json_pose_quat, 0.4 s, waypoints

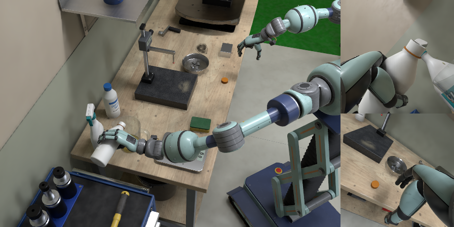R 533 103 168, 0 0 -100, 77 64 0, 74, tips 15 2 125, 24 91 125, 7 91 125, -10 40 66. L 366 939 182, 45 77 -46, -37 -31 -88, 43, tips 17 -12 123, 20 -69 124, 4 -72 125, -13 -78 122. Camera -519 1076 1362, 58 -28 -76, -46 -89 -2
{"right": {"position": [0.533, 0.103, 0.168], "rotation": [0.002, -0.424, -0.906, -0.001], "gripper": 0.074, "thumb": [0.015, 0.002, 0.125], "index": [0.024, 0.091, 0.125], "middle": [0.007, 0.091, 0.125], "ring": [-0.010, 0.040, 0.066]}, "left": {"position": [0.366, 0.939, 0.182], "rotation": [0.512, -0.802, 0.291, -0.095], "gripper": 0.043, "thumb": [0.017, -0.012, 0.123], "index": [0.020, -0.069, 0.124], "middle": [0.004, -0.072, 0.125], "ring": [-0.013, -0.078, 0.122]}}

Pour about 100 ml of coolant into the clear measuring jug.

{"right": {"gripper": 0.075, "middle": [0.006, 0.091, 0.125]}, "left": {"position": [0.367, 0.936, 0.175], "rotation": [0.465, -0.833, 0.256, -0.158], "gripper": 0.029, "thumb": [0.019, -0.054, 0.112], "index": [0.020, -0.044, 0.116], "middle": [0.005, -0.058, 0.121], "ring": [-0.012, -0.072, 0.121]}}
